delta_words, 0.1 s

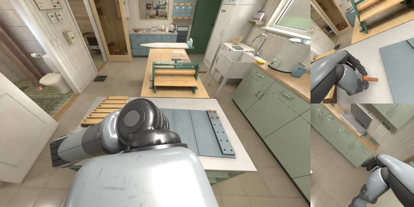R 540 249 -85, 0 100 0, 99 0 12, 96, tips 17 -13 122, 29 106 123, 6 107 125, -18 107 121. L -32 641 490, 16 99 4, 27 -1 -96, 3, tips 16 -32 123, 25 -59 125, 6 -45 63, -13 -42 57. Base. Head 83 45. Camera 738, 0 70 71, 100 0 0

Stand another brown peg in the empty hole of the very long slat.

R right 0t500500500i500500500 L left 25 up 6 away 13 tipleft 9 close 3t503489497i499510497m500500500r500501501 B500500500
